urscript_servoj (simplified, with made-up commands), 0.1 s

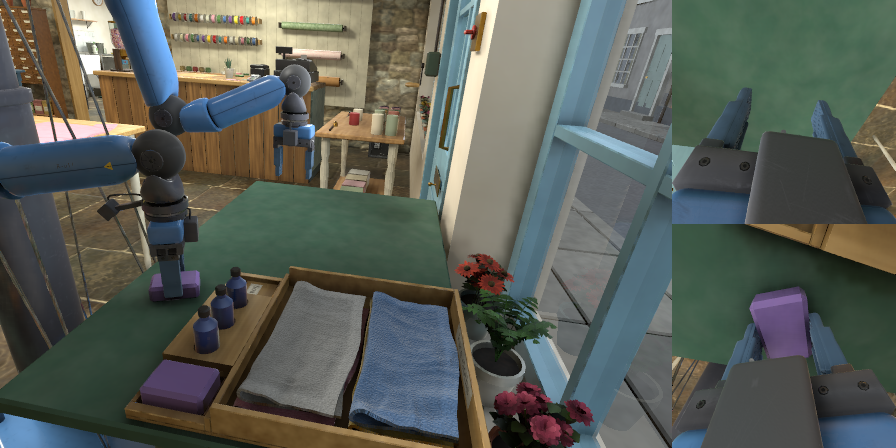R joints -15 -12 111 0 -99 -10, 350 -141 808, 0 0 -100, 43 -90 0, 54. L joints 10 5 109 0 -114 -100, 449 280 897, 0 0 -100, -100 1 0, 69. Torso joints 717. Base. Camera 706 -673 1189, -13 91 -40, 98 17 6
right: servoj([-0.2682, -0.2079, 1.9333, 0.0023, -1.7298, -0.1763])
right: rq_move(109)
left: servoj([0.1728, 0.0914, 1.9022, -0.0010, -1.9967, -1.7501])
left: rq_move(66)
set_torso([0.717])
set_base([0.000, 0.000, 0.0000])

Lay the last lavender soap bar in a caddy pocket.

right: servoj([-0.2700, -0.2099, 1.9405, 0.0023, -1.7350, -0.1746])
right: rq_move(120)
set_base([0.000, 0.000, -0.0004])
